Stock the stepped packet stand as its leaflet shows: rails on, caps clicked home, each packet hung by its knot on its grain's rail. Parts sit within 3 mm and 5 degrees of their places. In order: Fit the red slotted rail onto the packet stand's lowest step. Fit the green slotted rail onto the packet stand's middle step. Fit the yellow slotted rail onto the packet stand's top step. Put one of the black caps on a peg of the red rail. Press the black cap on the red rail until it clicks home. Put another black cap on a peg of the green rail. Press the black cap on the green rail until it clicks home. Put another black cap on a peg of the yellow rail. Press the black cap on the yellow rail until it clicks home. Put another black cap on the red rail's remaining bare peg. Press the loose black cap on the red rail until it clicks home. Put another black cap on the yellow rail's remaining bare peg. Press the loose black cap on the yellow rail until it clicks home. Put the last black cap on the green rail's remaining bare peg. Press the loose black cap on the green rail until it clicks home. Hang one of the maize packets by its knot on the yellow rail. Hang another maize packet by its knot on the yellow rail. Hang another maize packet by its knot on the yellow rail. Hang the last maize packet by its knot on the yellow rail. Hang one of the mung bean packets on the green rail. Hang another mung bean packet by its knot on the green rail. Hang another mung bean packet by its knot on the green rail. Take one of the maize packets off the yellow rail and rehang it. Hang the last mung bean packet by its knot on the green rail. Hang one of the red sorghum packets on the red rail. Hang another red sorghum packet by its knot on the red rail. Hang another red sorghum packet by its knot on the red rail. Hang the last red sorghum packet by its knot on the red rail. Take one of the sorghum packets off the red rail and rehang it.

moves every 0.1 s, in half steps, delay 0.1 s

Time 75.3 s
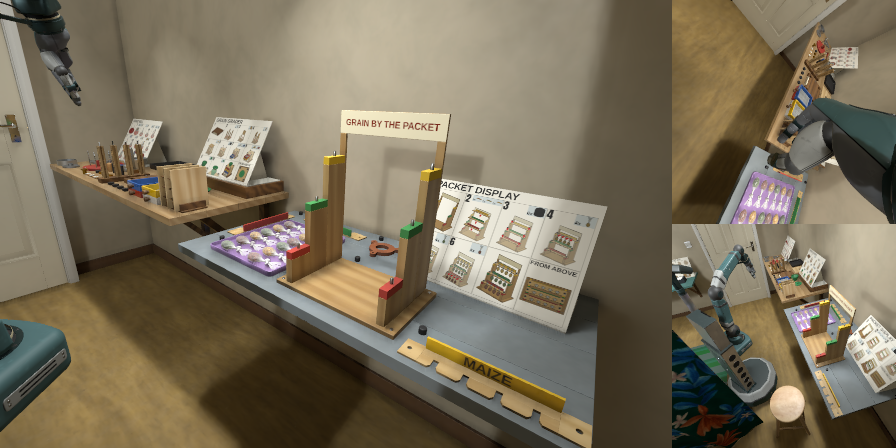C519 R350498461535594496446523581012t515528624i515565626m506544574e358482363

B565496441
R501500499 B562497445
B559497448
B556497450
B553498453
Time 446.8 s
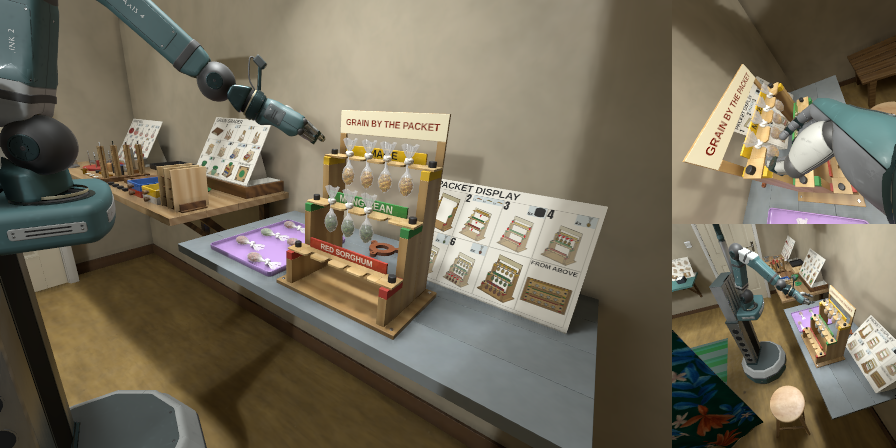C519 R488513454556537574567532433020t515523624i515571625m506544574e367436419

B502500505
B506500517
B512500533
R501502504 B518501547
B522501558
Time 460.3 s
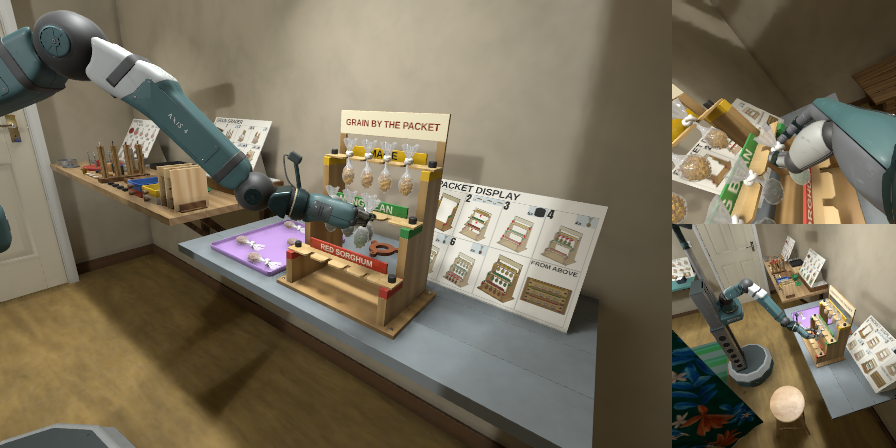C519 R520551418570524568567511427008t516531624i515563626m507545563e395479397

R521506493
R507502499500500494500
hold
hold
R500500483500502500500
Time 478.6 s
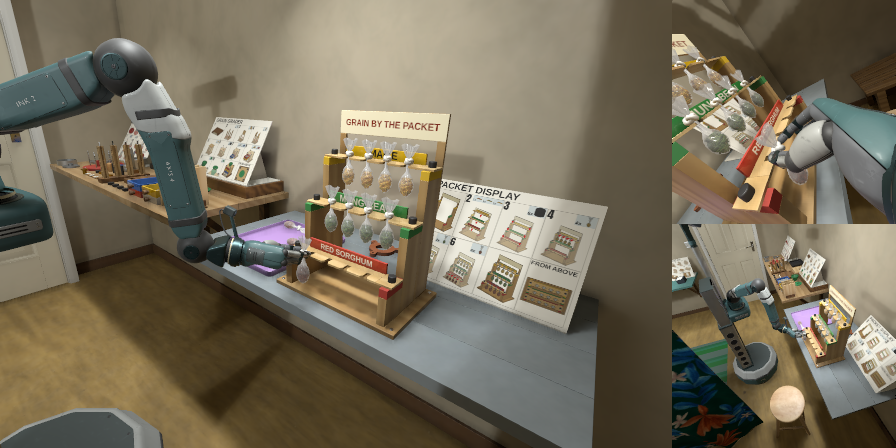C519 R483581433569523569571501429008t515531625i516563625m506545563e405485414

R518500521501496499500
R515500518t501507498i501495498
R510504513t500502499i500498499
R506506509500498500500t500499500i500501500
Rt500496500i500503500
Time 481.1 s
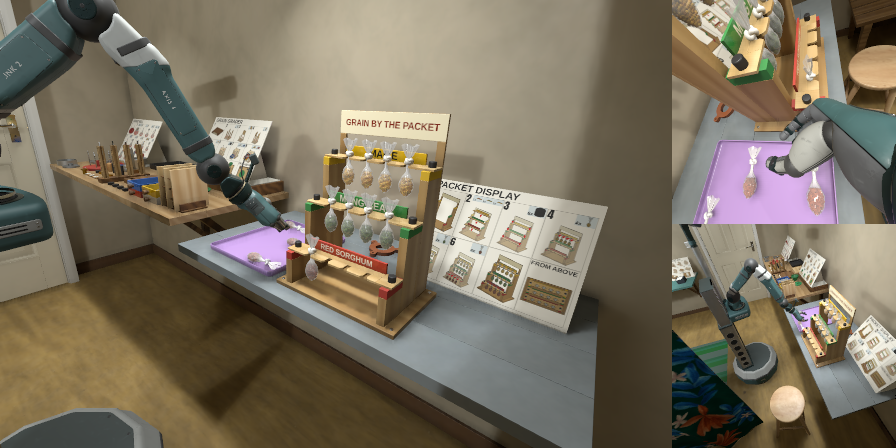C519 R465574472532552579560553440020t515523624i515571625m506544574e383460428

hold
R500500500500500500500
hold
B505500500
B515500501
B527500503
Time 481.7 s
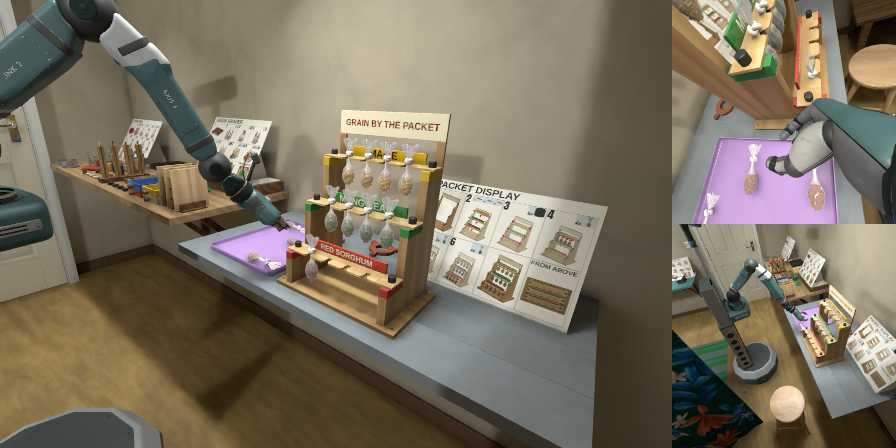C519 R465574473531553579560553440020t515523624i515571625m506544574e383460429

B538500505
B548500507
B556500508
B561501508
B563501508
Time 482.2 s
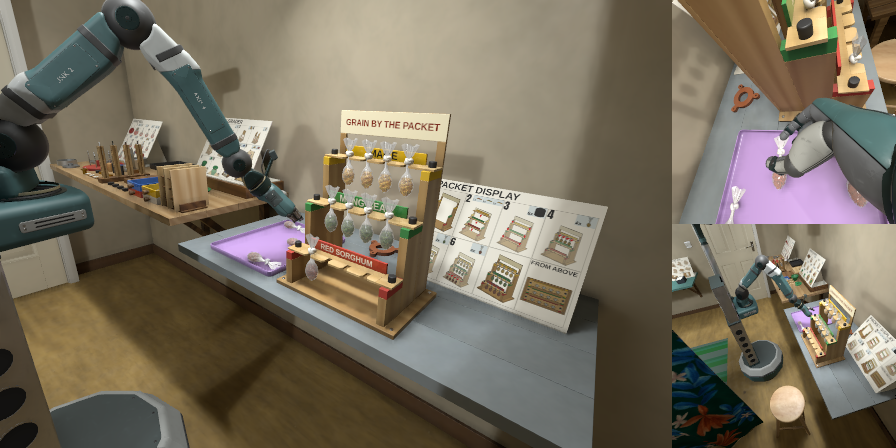C519 R474574495530553579561553441020t515523624i515571625m506544574e393460450

B563500507
B561500506
B556500508
B548500507
B538500505
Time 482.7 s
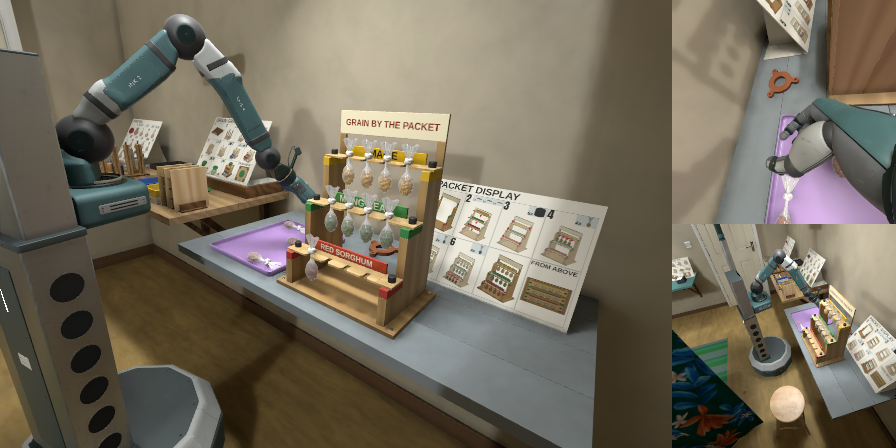C519 R486574529528553580563553443020t515523624i515571625m506544574e407460481

B527500504
B516500502
hold
hold
hold
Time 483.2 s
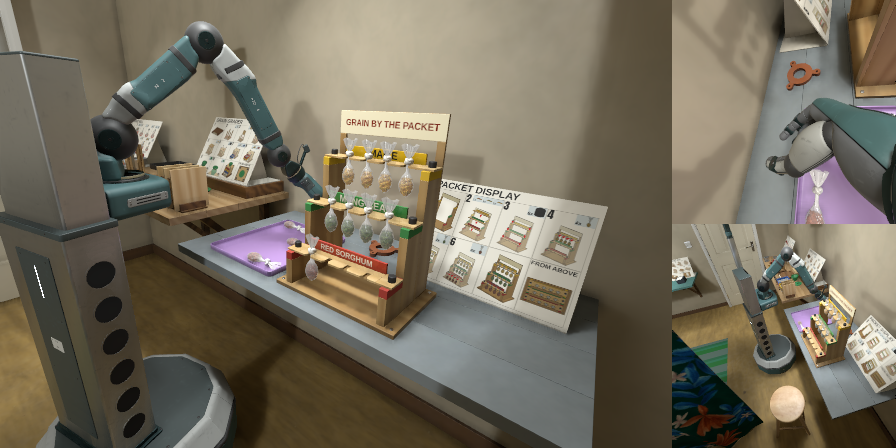C519 R491574543527553580563553444020t515523624i515571625m506544574e412460494

hold
hold
R497504500500506511500
R494510500498512524500
R491516503496520541500
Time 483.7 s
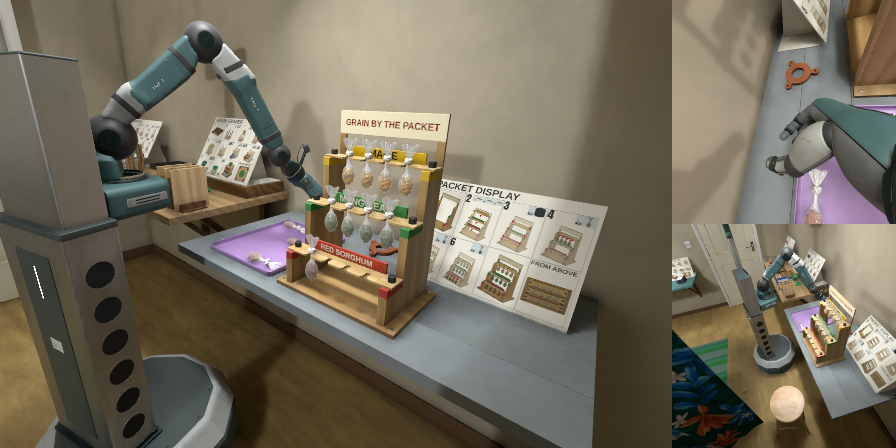C519 R491575542526554580561555443020t515523624i515571625m506544574e412460493

R484522504491528554500
R479524504487534561500
R477524506481538564500
R476524507476542564500
R473524507469544559500
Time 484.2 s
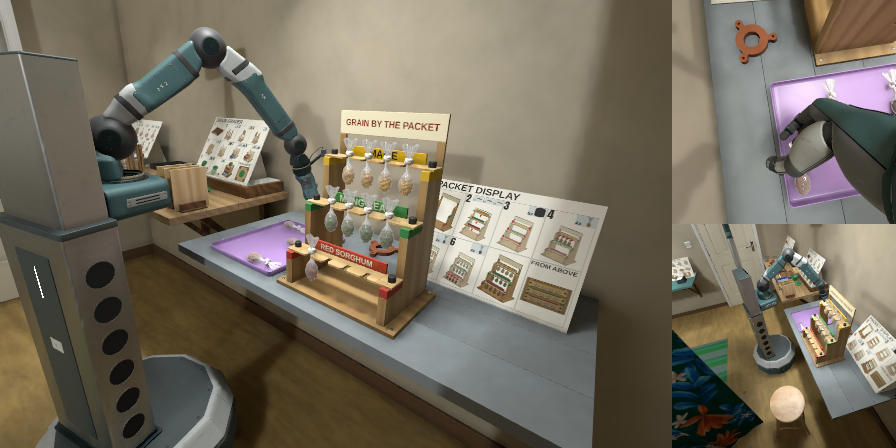C519 R486581543516571568511568427020t515523624i515571625m506544574e414464497

R469524505463544556500
R466526505456544552500
R466526505453542546500
R469524503453536538500
R476518498462526527500
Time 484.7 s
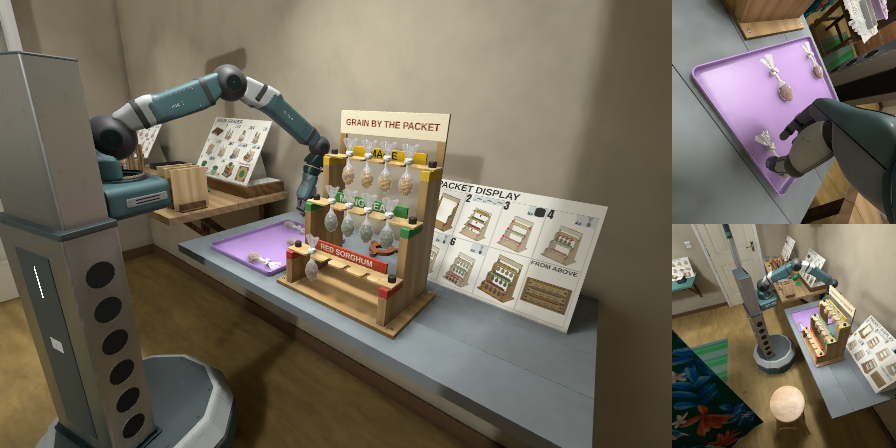C519 R476588543497594535450529418020t515523624i515571625m506544574e424486508

R484514496473516518500
R492508497486508508500
hold
R500500500499500501500
hold
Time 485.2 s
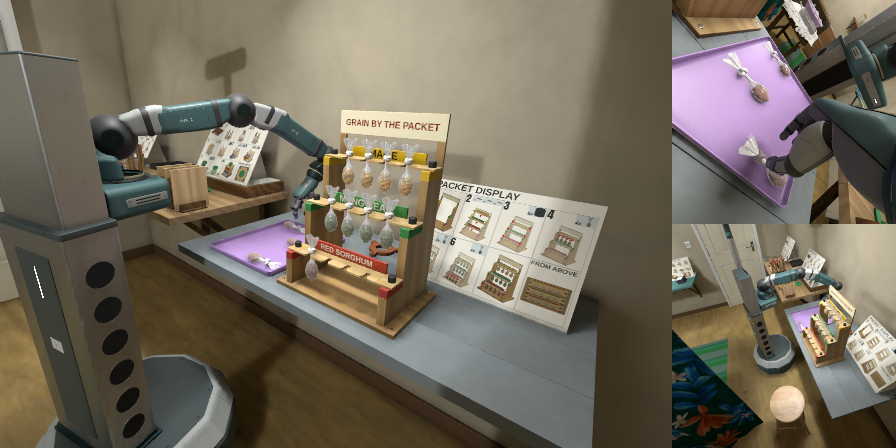C519 R472591542486598516436503423020t515523624i515571625m506544574e427502513

R500502500500500500500
hold
hold
hold
hold
hold
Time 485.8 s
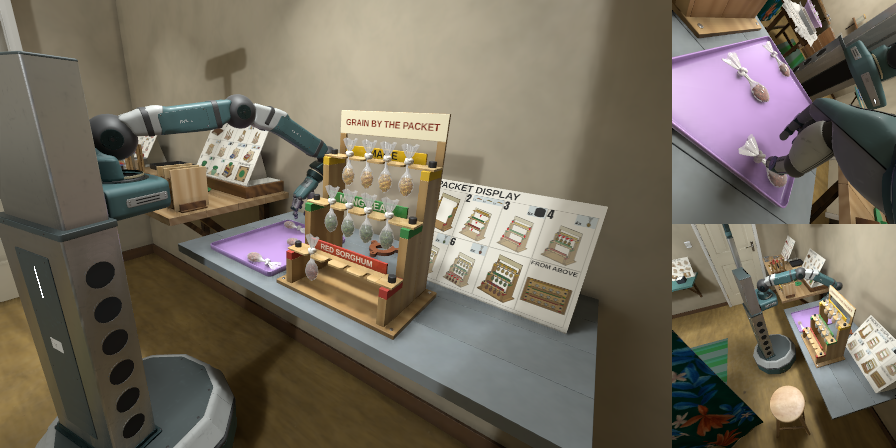C519 R472591542486598515436503423020t515523624i515571625m506544574e427502513

R501500501
hold
hold
hold
R497514503499502499500t500503500i500498500
R494530506497504497500t501507499i501494499m500500498
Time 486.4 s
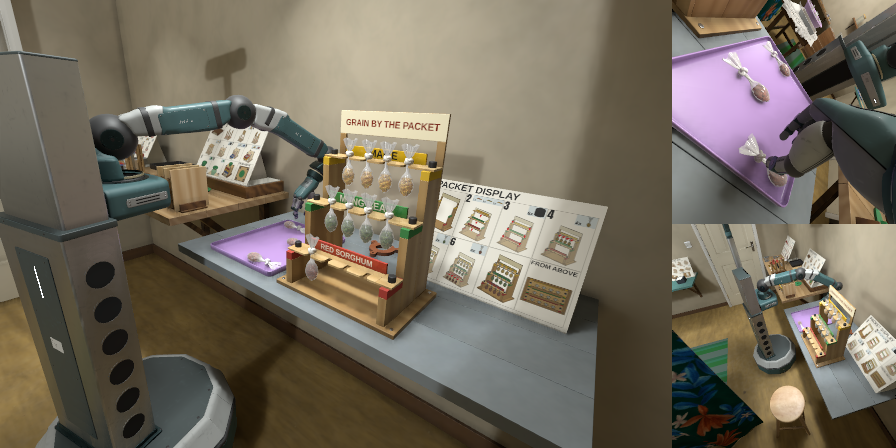C519 R472592542486598515436503423020t515523624i515571625m506544574e427503513

R493546507496506496500t500503500i500498500m499500500
R493554507496506496500t500504500i500496500m500500501
R496546507t500503501
R499532504t500504500i500496500
R499516501501500499500t500504500i500496500
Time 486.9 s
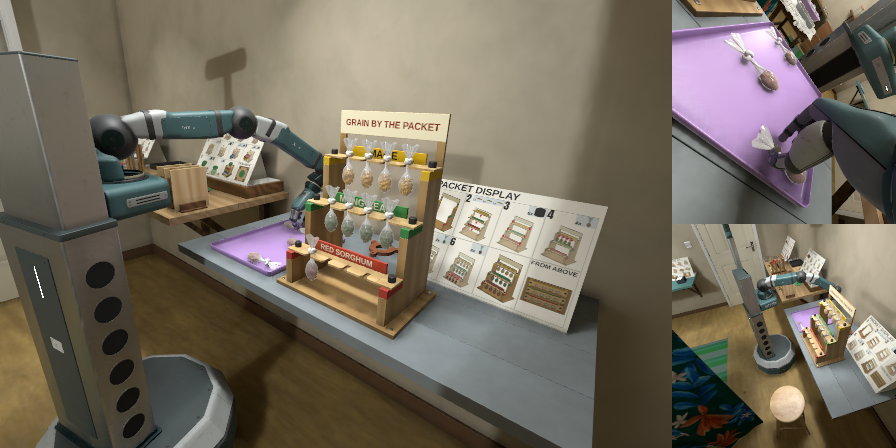C519 R471604544489599512433502426011t515529625i515566625m506543574e427511515

Rt499505499i500496500
Rt500501500i500499500
Rt500504499i500496499m500500499
Rt501508498i501492498m500500497
Rt501509497
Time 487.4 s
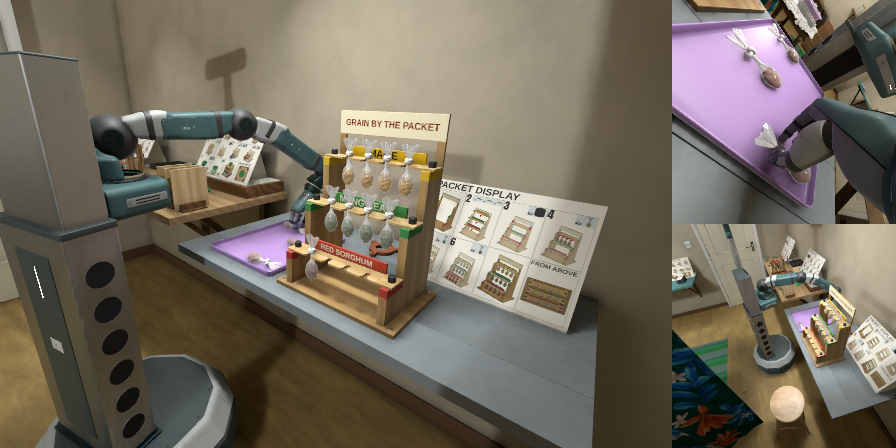C519 R470605544490599513433503426008t515531624i515564625m506544574e427512515

R500498500t501510497i502491497m500500497
R501484499m500500497
R503464497501500499500m500500497
R511444497507498496500i501491498m500500497
R521430496514496489500m500500497
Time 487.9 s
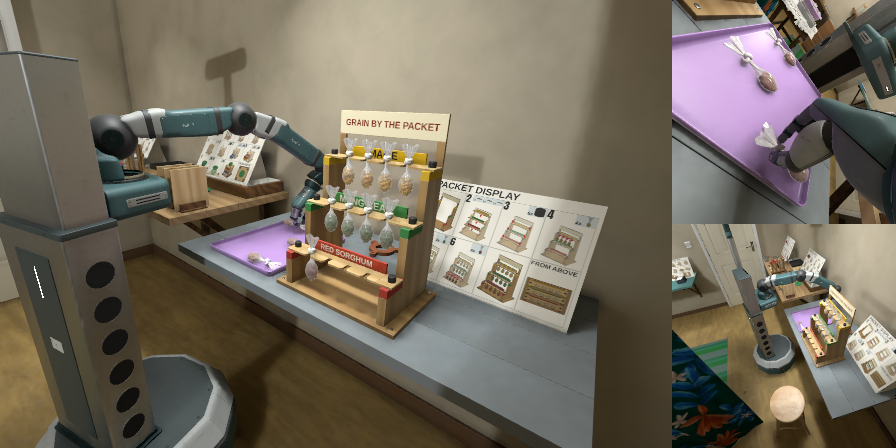C519 R471600544490599514433504425007t515532624i516564625m507544569e427508515

R537428492527492479500
R548432489534486469500m500500497
R551434489536484465500
R551436489531482463500m500500497
R545442489527482465500
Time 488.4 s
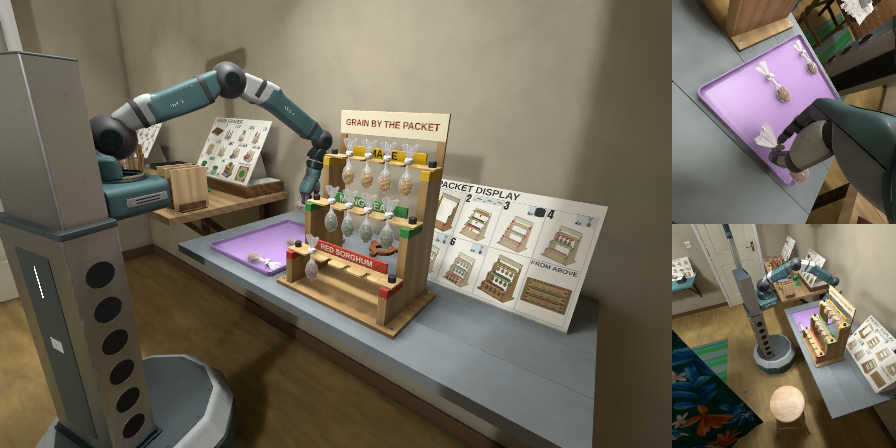C519 R484581542512591540448540425007t515532624i516564625m507544565e423482506

R538450490523484466500
R528462495516488473500t501508498m500501499
R520474494510492482500
R511488497
hold
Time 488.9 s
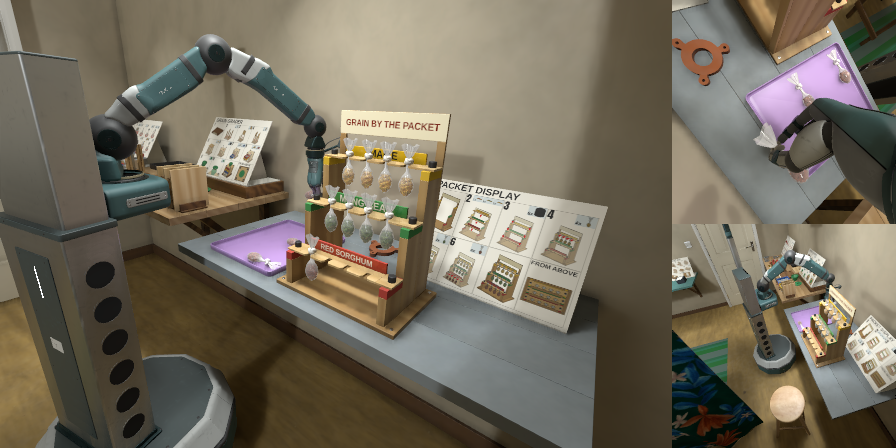C519 R492570541527578556469562428007t515532624i516564625m507545563e417467497

R500500500501500499500
hold
R500500500500500500500
hold
hold
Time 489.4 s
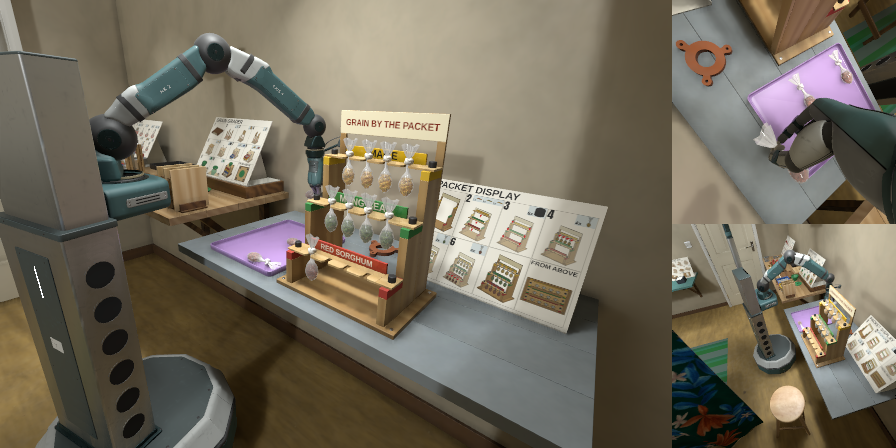C519 R493570541527578557470563428007t515532624i516564625m507545563e416466497

B495500501
B487500503
B477500504
B468500505
B459500506
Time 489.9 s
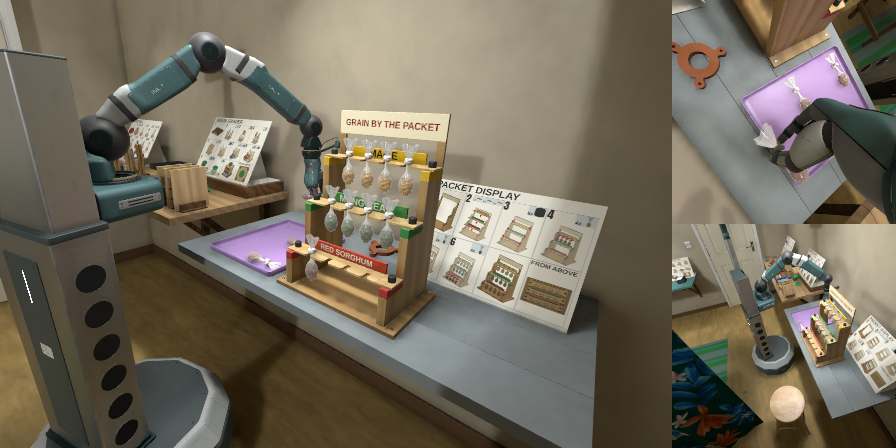C519 R489570536526578557471562428007t515532624i516564625m507545563e414466493

B451500508
B445500509
B440499510
B436499512
B433499511
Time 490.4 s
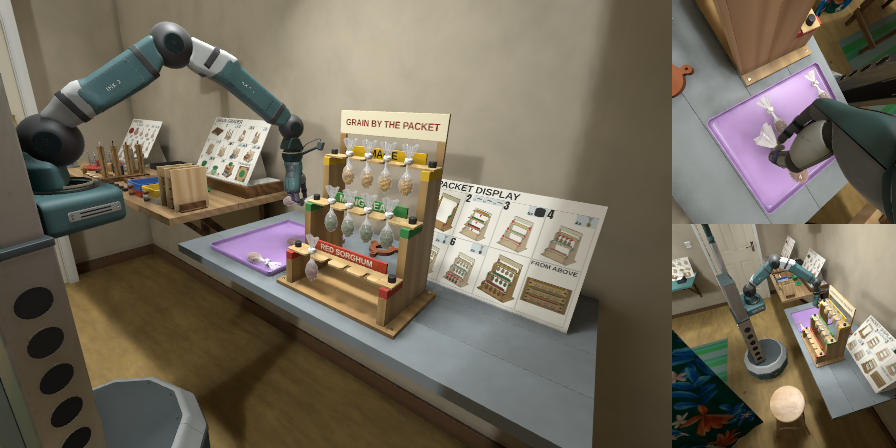C519 R474570514524578558473562427007t515532624i516564625m507545563e401466470

B432499510
B432499510
B433499510
B435499510
B440500509
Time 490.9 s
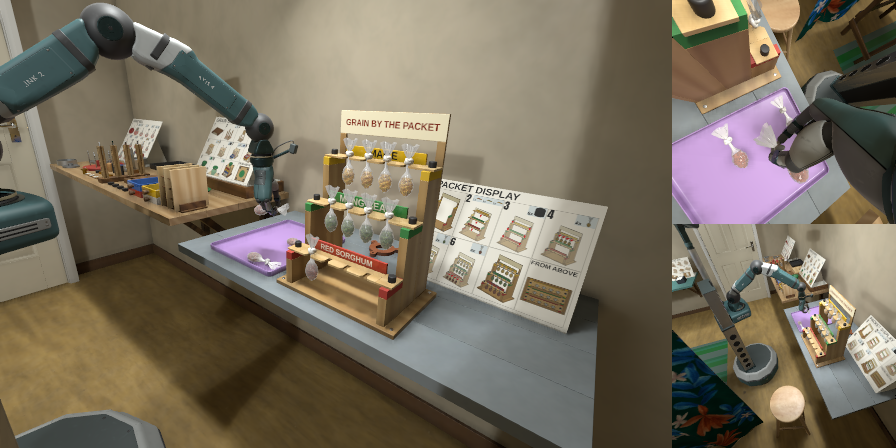C519 R456570485522578559476563426007t515532624i516564625m507545563e385466438

B446500508
B452500509
B459500508
B468500506
B477500504
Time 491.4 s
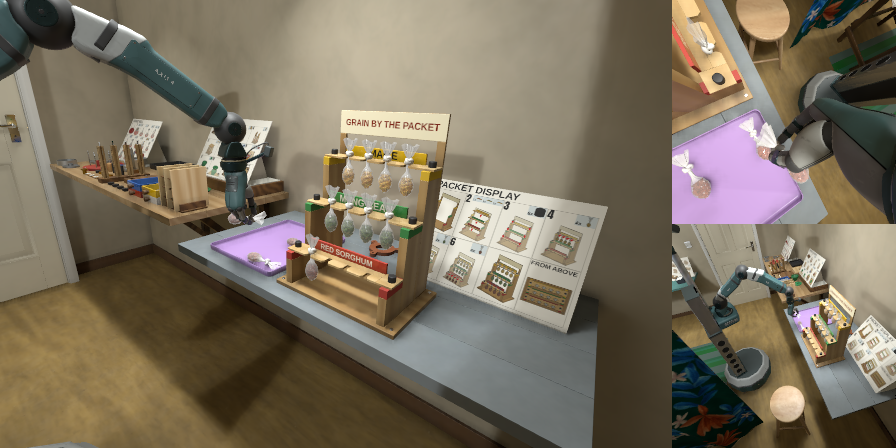C519 R444569463520578559478563425007t515532624i516564625m507545563e374466413

Rt502509498 B486500502
hold
hold
hold
hold
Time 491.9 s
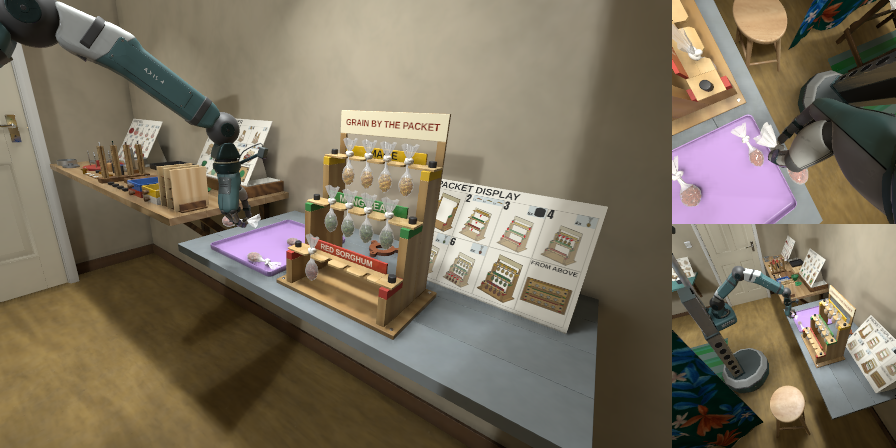C519 R442570460520578559479563425007t516532624i516564625m507545563e371466407

R514502486503496494500
R533506473507492487500
R554510452510488479500
R570512437511484472500
R580514424512482463500
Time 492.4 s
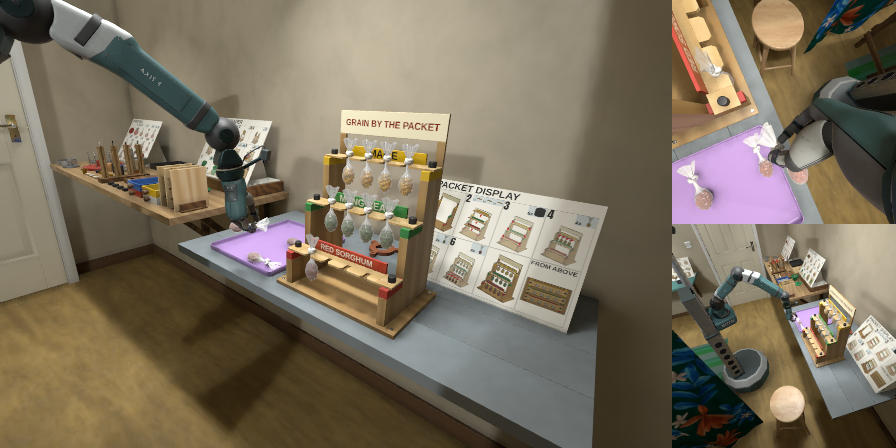C519 R451571452524572565492569428007t516532624i516564625m507545563e373465403

R585514418509482458500
R585514416505484453500
R587514417502484451500
R588514418497486449500
R587514417495490449500
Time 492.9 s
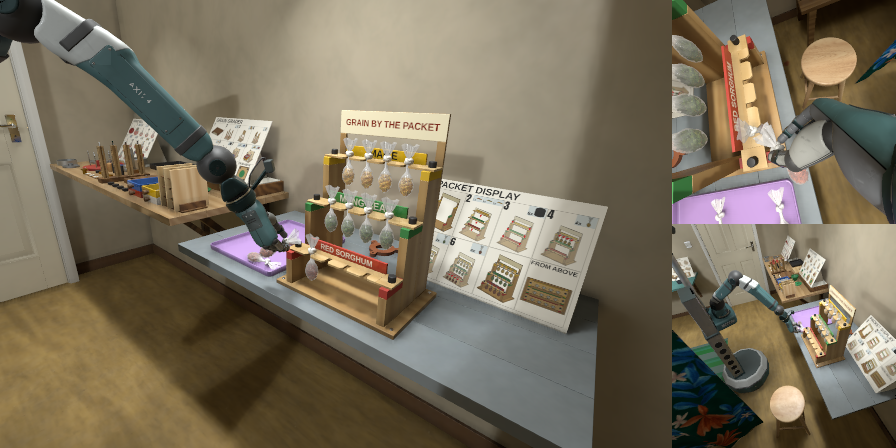C519 R474575432539556573532566433007t516532624i516564625m507545563e380467393

R584514420492492446500
R582516421489494443500
R582516424488496442500
R582516430488498442500
R580516444488500442500
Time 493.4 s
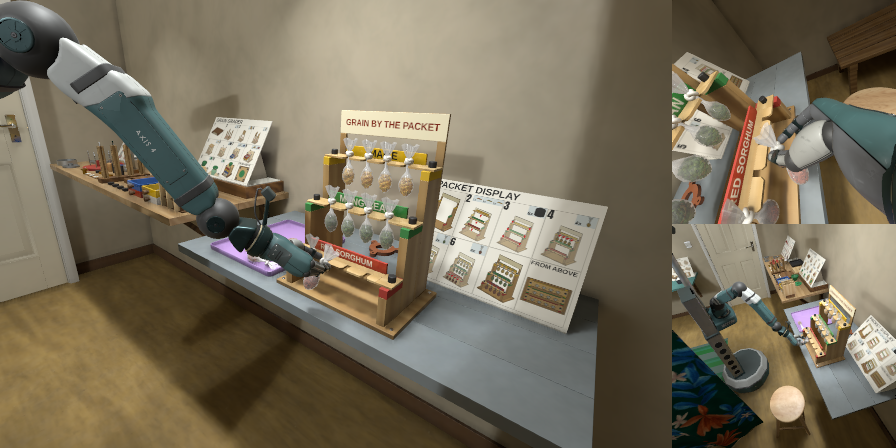C519 R497578412557539572564534431007t516532624i516564625m507545563e391480384

R574516458489500446500
R555514471492502458500
R535510479495502469500
R518504487497502483500
hold
